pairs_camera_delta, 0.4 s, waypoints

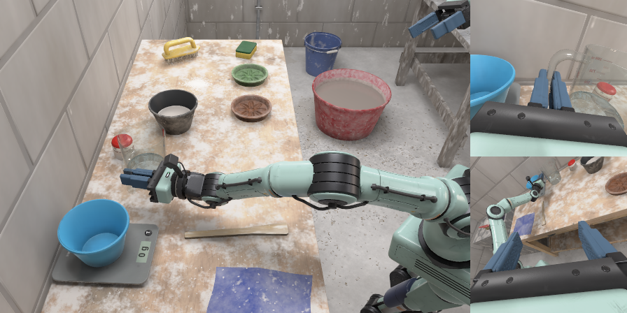R 466 -307 1029, -84 54 7, -11 -30 95, 94. L -259 49 1016, -97 -12 21, 24 -64 73, 9. Camera 847, 0 -75 -66

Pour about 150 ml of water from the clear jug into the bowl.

R: position x=+1 y=+0 z=+0 | L: position x=+46 y=+14 z=-38 rotation rx=+0.7 ry=-6.4 rz=-6.2 grip=-9
